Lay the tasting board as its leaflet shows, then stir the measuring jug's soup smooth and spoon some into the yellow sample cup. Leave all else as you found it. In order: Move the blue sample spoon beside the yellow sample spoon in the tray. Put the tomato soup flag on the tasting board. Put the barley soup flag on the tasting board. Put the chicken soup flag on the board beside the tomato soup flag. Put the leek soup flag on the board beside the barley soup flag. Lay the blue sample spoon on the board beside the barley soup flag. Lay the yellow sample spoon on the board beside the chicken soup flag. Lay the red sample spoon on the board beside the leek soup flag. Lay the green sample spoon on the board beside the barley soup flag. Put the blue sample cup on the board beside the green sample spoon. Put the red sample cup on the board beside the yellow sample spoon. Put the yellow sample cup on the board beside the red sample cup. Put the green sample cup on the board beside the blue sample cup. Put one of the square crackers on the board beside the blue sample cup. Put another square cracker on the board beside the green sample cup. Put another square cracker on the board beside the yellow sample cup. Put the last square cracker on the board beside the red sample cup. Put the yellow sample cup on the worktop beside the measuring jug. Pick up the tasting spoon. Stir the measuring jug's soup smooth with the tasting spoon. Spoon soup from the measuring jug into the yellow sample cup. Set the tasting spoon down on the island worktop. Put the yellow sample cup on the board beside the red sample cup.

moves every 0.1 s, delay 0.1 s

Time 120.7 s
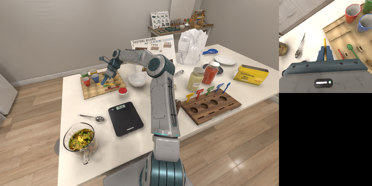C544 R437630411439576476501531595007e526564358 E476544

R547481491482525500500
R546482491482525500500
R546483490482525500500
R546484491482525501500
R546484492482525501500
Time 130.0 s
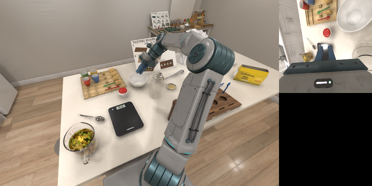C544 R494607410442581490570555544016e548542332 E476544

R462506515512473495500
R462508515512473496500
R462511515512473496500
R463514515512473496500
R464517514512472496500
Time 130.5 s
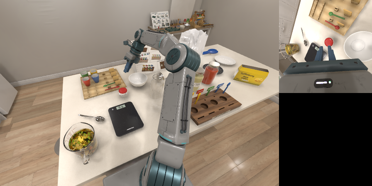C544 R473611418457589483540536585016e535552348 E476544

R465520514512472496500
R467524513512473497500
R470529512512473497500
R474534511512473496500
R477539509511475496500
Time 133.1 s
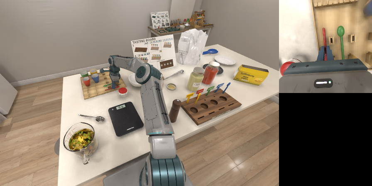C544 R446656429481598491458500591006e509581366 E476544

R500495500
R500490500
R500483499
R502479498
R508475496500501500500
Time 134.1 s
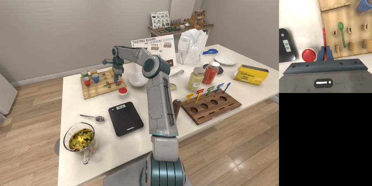C544 R455638425478597489469504595006e519567360 E476544

R538477483487526506500
R538479483486527506500
R538480484485527506500
R539481485485527506500
R539482486486527506500
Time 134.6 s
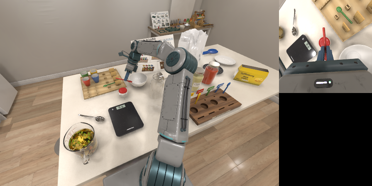C544 R476625415460590482515526595007e539556350 E476544

R539482486486527506500
R539483486485527507500
R539484488485526507500
R539484489485526507500
R539484489485526507500
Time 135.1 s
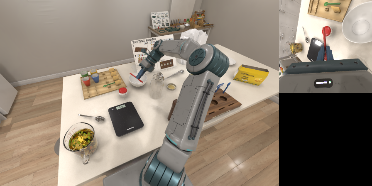C544 R497616408441579484553553566007e554547335 E476544

R540485489485526508500
R541486490485525508500e519493475
R540487491484525508500
R540487491484525509500
R540488491485525509500
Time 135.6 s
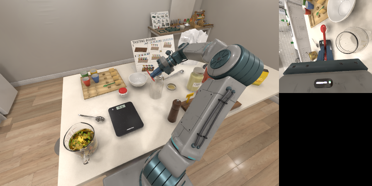C544 R519608403425566496565574517007e564542321 E476544

R542489492485525510500
R542489493485524511500
R542490494485524511500
R542491494485524511500
R542493494485524512500
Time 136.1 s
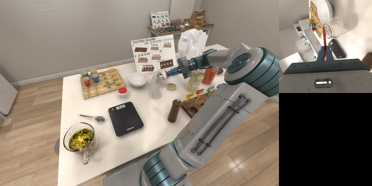C544 R541602399417553517546582466007e569539310 E476544

R544494494485524513500
R544495495486523514500e512503485
R544497495486523514500e513504486
R544499496486523515500
R544501497487523516500
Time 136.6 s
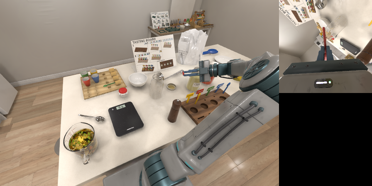C544 R565599396418541541503574432007e574540302 E476544

R545504497488523516500
R545508497488523517500
R544511498488523517500
R541515499489522518500
R540520499490522519500
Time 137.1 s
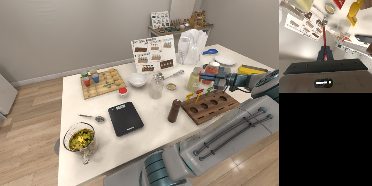C544 R590602395431530566452548427007e580543297 E476544

R537526499490522519500
R532530500491522519500
R526535500493520518500
R522539500494517515500e518518496
R516539500496512511500
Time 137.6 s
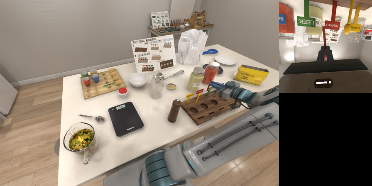C544 R609617395452522585415512449007e588550295 E476544

R509536500497507506500
R504528500498503503500
R502518500
R501509500
hold
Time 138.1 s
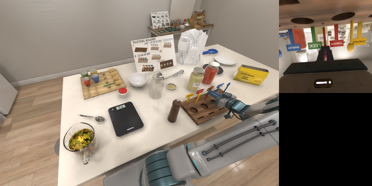C544 R614634395460521589409499459007e596559295 E476544

hold
hold
hold
R500500499501500500500
R500499499502500500500
R500499499502500500500
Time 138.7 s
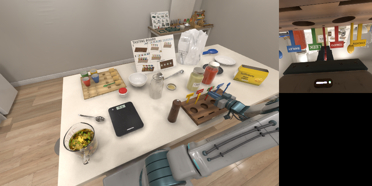C544 R614635395460520589409500459007e596560295 E476544

R500500499502500501500
R500502499
R500504500
R500505500
R500506500
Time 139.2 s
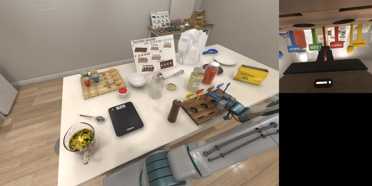C544 R614635395460518590409500459007e598562295 E476544

R500506500
R499505500
R499505500
R500505500
R500505500
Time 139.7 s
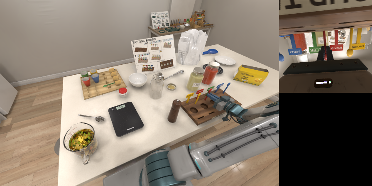C544 R614639395460518590409500459007e599564295 E476544

R500505500
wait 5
R500501500
hold
hold
R499501500500500500511
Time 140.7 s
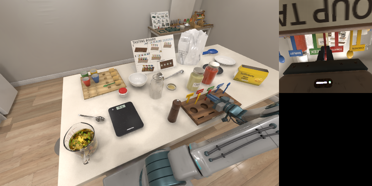C544 R614640395460517590409500459007e600565296 E476544

hold
hold
hold
R501499497
R504498491
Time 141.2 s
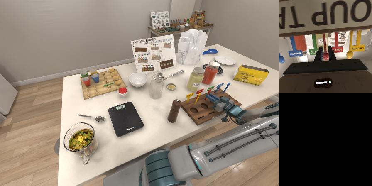C544 R614640394460517590409500459018e600565296 E476544

R505496484
R505493477
R499488474499499498500
R489482475499498496500
R474477482498497494500
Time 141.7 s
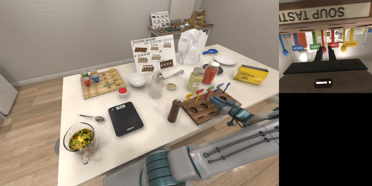C544 R614636384460519590409501459018e597561291 E476544

R461474491497494491500
R452474500496492488500e463462499
R448476508496492486500
R446478513496491485500
R445480516495490485500
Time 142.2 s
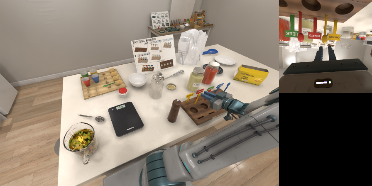C544 R591623382455533583416517448018e580541288 E476544

R447481517495491485500
R447482517495491485500
R447483518495491485500
R447483520495491485500
R447484521495491485500
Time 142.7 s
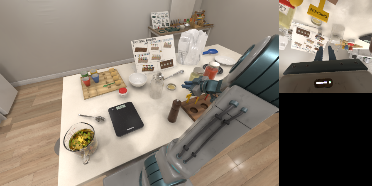C544 R562613391454553571434533433018e554527292 E476544

R447485521495491485500
R448486521495491485500
R448487521496491485500
R448488521496492485500
R448489522495492485500
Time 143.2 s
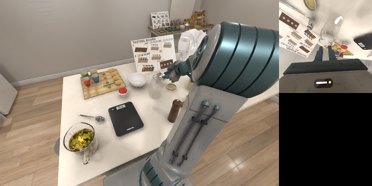C544 R533606402462571558458543420018e535522294 E476544

R448490522495491485500
R449492523495491485500
R449493523495492485500
R448495523495492485500
R448497524496492485500
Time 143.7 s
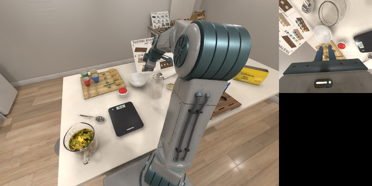C544 R505601414475585546484543411018e530523303 E476544

R449499524496492485500e486515542
R449502524495491484500
R450505524495491484500
R449509524496491485500
R450514524496491485500
